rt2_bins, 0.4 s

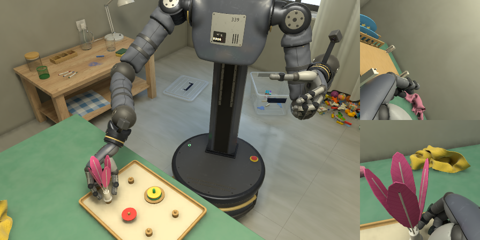R 747 -202 799, 50 44 -75, 66 -76 0, 13, tips 15 27 124, 15 66 125, 7 44 74, -10 40 66, -21 39 59. L 532 217 1086, 55 -83 4, -83 -55 6, 96, tips 15 12 123, 21 -106 124, 4 -106 125, -13 -107 122, -28 -104 102. Camera 1173 157 1446, -76 -25 -61, -31 95 -1

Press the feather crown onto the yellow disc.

0 129 128 128 128 128 128 246 128 132 128 128 123 128 128 128 128 128 128 128 128 128 128 128 128 128 128 128 128 0 128 128 128 128 128 128 128 128 128 128 128 128 128 128 128
